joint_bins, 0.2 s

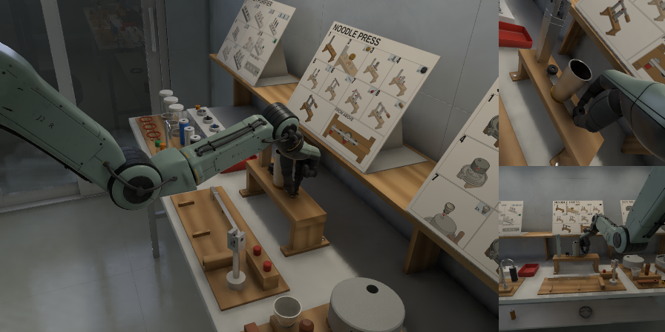R joints -9 31 74 14 -70 -23, 751 177 146, 1 0 -100, 85 53 1, 10, tips 16 36 149, 22 75 151, 8 53 84, -14 50 74. Torso joints 745. Camera 280 -692 746, 32 81 -49, 94 -35 2

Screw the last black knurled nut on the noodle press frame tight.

128 128 128 128 128 128 25 125 116 131 126 140 131 128 128 128 128 128 128 128
